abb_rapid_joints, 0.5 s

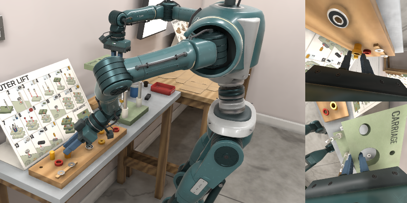R joints 89 30 -92 94 -91 88 -17, 480 -112 211, 0 -1 -100, 99 -17 0, 17. L joints 81 48 -131 107 -164 69 -51, 483 323 37, 62 36 -70, -50 86 0, 28. Torso joints 446. Base. Camera -30 1163 687, 23 -88 -43, -96 -28 7
T_ROB_R: MoveAbsJ [88.9,30.5,-91.7,93.7,-91.3,88.2,-17.2], vmax, fine, tool0;
T_ROB_R: g_MoveTo 17.2;
T_ROB_L: MoveAbsJ [81.0,47.6,-130.7,106.5,-164.1,68.5,-51.2], vmax, fine, tool0;
T_ROB_L: g_MoveTo 27.7;
Set_torso [446.4];
Set_base [0.0,0.0,0.0];

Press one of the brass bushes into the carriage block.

T_ROB_R: MoveAbsJ [89.8,35.7,-92.6,117.6,-91.4,88.1,1.6], vmax, fine, tool0;
T_ROB_R: g_MoveTo 0.0;
T_ROB_L: g_MoveTo 0.0;
